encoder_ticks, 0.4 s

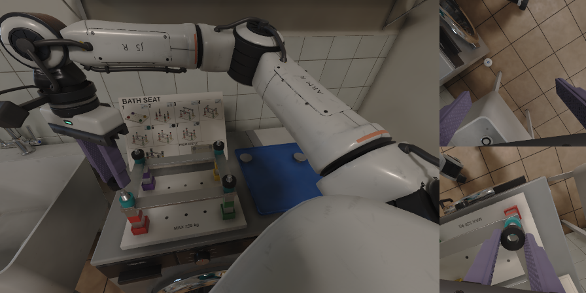R joints 112 23 -96 86 -70 94 -52, 478 -88 236, -1 0 -100, 91 41 0, 35. L joints 118 52 -90 107 -67 105 -93, 400 239 286, 0 0 -100, -48 88 0, 128. Torso joints 387. Base. Head -46 37. Camera 131 -62 520, 56 -57 -60, -72 -70 0
3317,2310,954,3022,1251,3117,1455,35,3388,2642,1021,3266,1289,3245,988,128,387,0,0,2048,1527,2470

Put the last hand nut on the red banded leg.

3308,2314,950,3032,1243,3106,1460,1,3388,2642,1020,3265,1289,3245,987,128,387,0,0,2048,1527,2470
